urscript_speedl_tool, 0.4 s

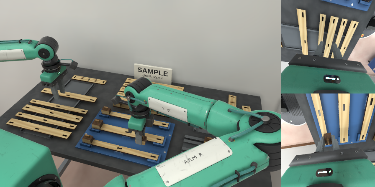R -8 648 594, 1 100 0, 30 0 95, 24. L -349 602 806, 0 100 0, -30 0 -95, 34. Base. Camera 731, -1 60 80, 100 1 0

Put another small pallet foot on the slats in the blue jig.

speedl(in_tool([0.177, -0.038, 0.041, 0.00, 0.00, 0.00]), a=5) # right
rq_move(255) # right
speedl(in_tool([-0.002, 0.000, 0.000, 0.00, 0.00, 0.00]), a=5) # left
rq_move(177) # left
set_base([0.000, 0.000, 0.000])
